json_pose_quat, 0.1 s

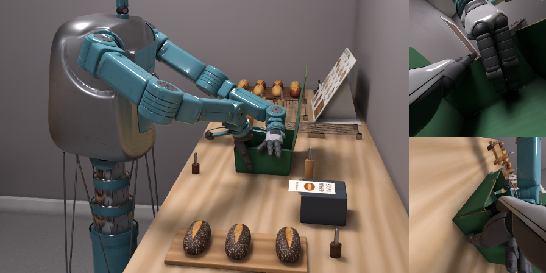R 483 -102 29, 31 -1 -95, 4 100 0, 15, tips 15 32 125, 21 62 126, 4 62 126. L 545 -116 21, -1 -51 -86, -12 85 -51, 30, tips 57 -104 74, 27 -143 97, 4 -153 102. Base. Camera 589 -1724 593, -15 95 -28, 99 15 0
{"right": {"position": [0.483, -0.102, 0.029], "rotation": [0.159, 0.019, 0.987, -0.002], "gripper": 0.015, "thumb": [0.015, 0.032, 0.125], "index": [0.021, 0.062, 0.126], "middle": [0.004, 0.062, 0.126]}, "left": {"position": [0.545, -0.116, 0.021], "rotation": [0.022, 0.055, -0.962, 0.266], "gripper": 0.030, "thumb": [0.057, -0.104, 0.074], "index": [0.027, -0.143, 0.097], "middle": [0.004, -0.153, 0.102]}, "base": [0.000, 0.000, 0.000]}

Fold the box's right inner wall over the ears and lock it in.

{"right": {"position": [0.484, -0.103, 0.028], "rotation": [0.158, 0.019, 0.987, -0.002], "gripper": 0.019, "thumb": [0.015, 0.029, 0.125], "index": [0.021, 0.063, 0.125], "middle": [0.004, 0.064, 0.126]}, "left": {"position": [0.547, -0.113, 0.009], "rotation": [0.020, 0.057, -0.964, 0.260], "gripper": 0.029, "thumb": [0.053, -0.104, 0.076], "index": [0.026, -0.143, 0.097]}}
